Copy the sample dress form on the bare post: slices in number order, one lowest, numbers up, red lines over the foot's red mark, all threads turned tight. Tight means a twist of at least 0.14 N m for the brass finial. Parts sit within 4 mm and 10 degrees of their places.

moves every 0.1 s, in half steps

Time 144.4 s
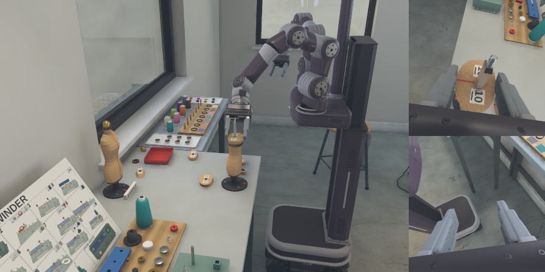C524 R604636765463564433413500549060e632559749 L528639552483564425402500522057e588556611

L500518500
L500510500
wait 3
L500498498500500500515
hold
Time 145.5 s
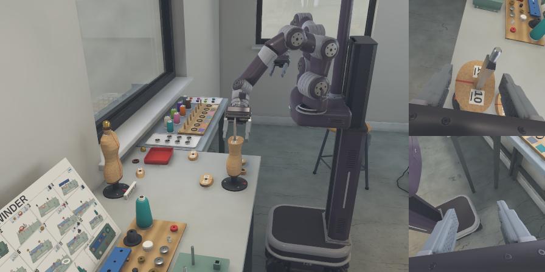C524 R603636765463564433413500549060e632559749 L528641552483564425402500522072e587558611

L503490511
L509472533
L511464556
L512468577
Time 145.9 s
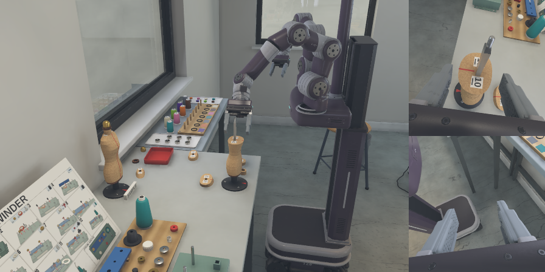C524 R603636765463564433413500549060e632559749 L529635561483564425402500522072e590554614

L510498585500500498522
L505542581500498498500
L501574574
L502586570
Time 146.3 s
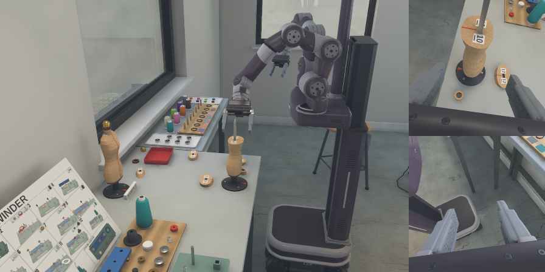C524 R604636765463564433413500549060e632559749 L531644578484564425402500521094e588557620

L505586571502500499500
L507586572
L510584570
L513584567
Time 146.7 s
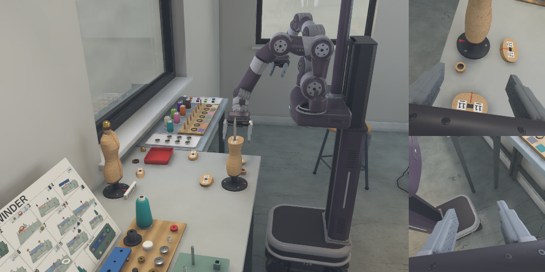C524 R603636765463564433413500549060e632559749 L533662593485564425402501521094e580567627

L512576561502502500500
L511562550
L509542533501502502500
L505518514
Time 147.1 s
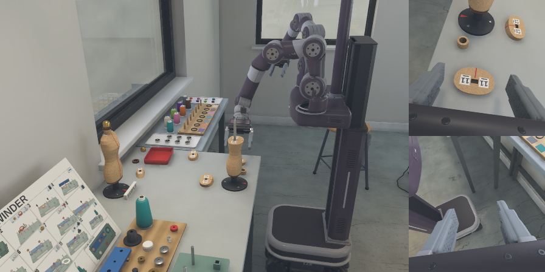C524 R603636765463564433413500549060e632559749 L534674603483564425402500522094e575576635

hold
L502500499
hold
L498514493
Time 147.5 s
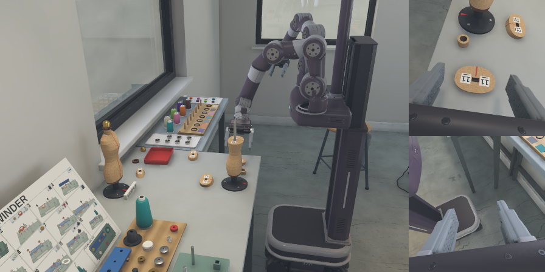C524 R604636765463564433413500549060e632559749 L535674603483564425402500522094e575576635

L494538482502500499500
L492550475
L494550474
L497538479
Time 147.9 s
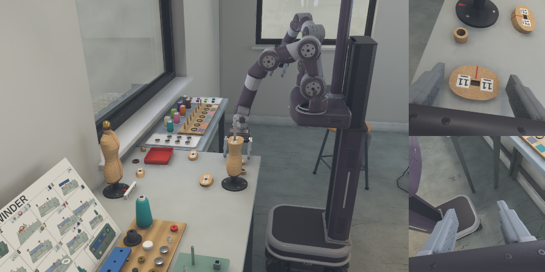C524 R603636765463564433413500549060e632559749 L533684598484565426402501522094e571583633

L499524485
L500512492
hold
hold
hold
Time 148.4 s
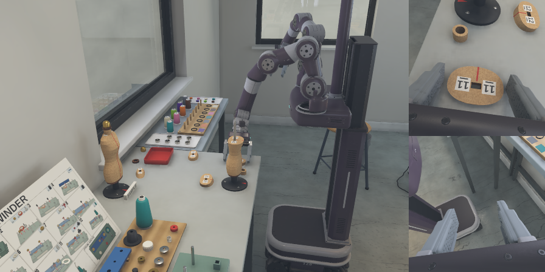C524 R603636765463564433413500549060e632559749 L533687597484565426402500522094e570586632

L500500500500500500460
L500500500500500500460
L500500498500500500460
L500498498500500500490
L502498499500500500490
L502500499500500500490
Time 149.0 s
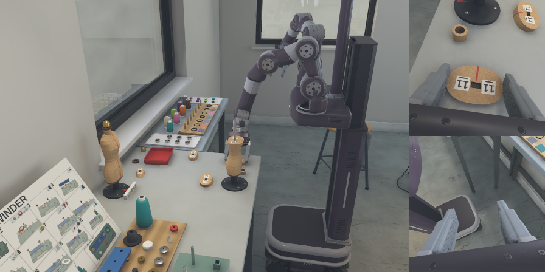C524 R603636765463564433413500549060e632559749 L533687597484565426402501522080e570586633

hold
hold
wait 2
L500470498
L503438495500498500500
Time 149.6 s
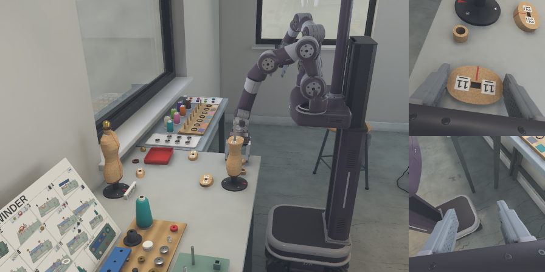C524 R603636765463564433413500549060e632559749 L533684597483565426402500522080e570584632

L525422473500480500500
L552420447498460500500
L573426427499442498500
L590434415497430497500
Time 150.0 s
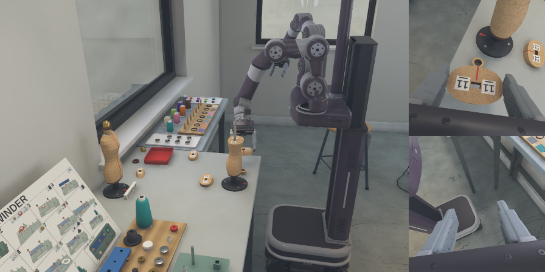C524 R604636765463564433413500549060e632559749 L542668587502565424400500497080e575572626

L597438414497424497500
L598436419497424497500
L599434423497426495500
L602432426497426495500
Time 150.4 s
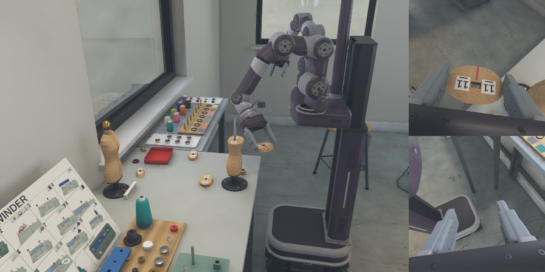C524 R603636765463564433413500549060e632559749 L562655569542564436416501446080e579564614

L601432430499426498500
L602432436499426498500
L601432440499428498500
L600432442496430499500
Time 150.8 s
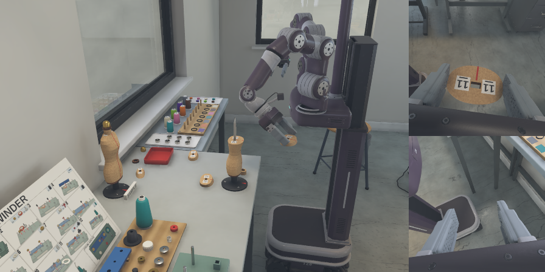C524 R604636765463564433413500549060e632559749 L583641555569564467456502410080e586558601

L595436449496436499500
L587440455498442500500
L570452465498454500500
L553464476499466498500
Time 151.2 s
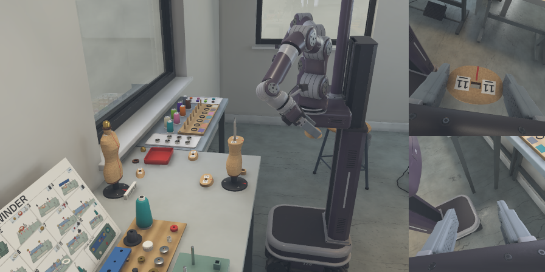C524 R604636765463564433413500549060e632559749 L601629545576565498497500400080e593555591

L528480488499482498500
L509492496
hold
hold
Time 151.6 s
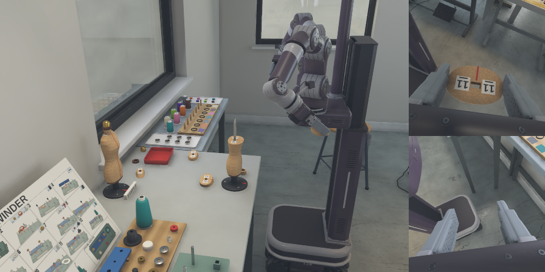C524 R604636765463564433413500549060e632559749 L604627544576564504505500400080e594555589

R500498500
R500490500e500492500 L500492498e502498500
R500478500e500478500 L500478500e502484500
R500464500e500468498 L500462500e501470502
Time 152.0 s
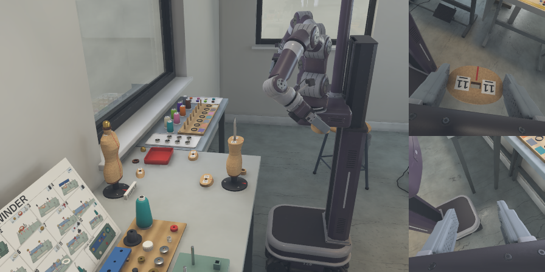C524 R603633765463564433413500549060e632557748 L604623543577564504505500400080e594554590

R502456500e501462496 L500454500e503464503
R502460500e500464498 L502460500e502466500
R500464500e500466500 L502464500e500466500
R500466500e500468500 L500466500e500466498
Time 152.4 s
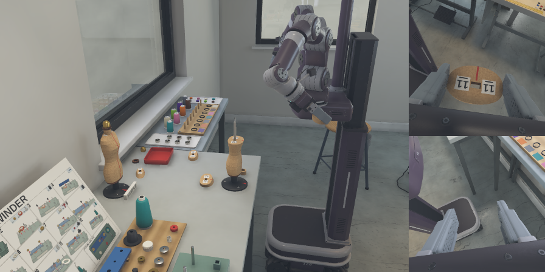C524 R604624765463564433413500549060e632549748 L604615543576564504505500400080e595546590

R500466500e500466500 L500466500e500466498
R500466500e500466502 L500466500e500468498
R500466500e500466502 L500466500e500468500
R500468500e500468500 L500468500e500468498
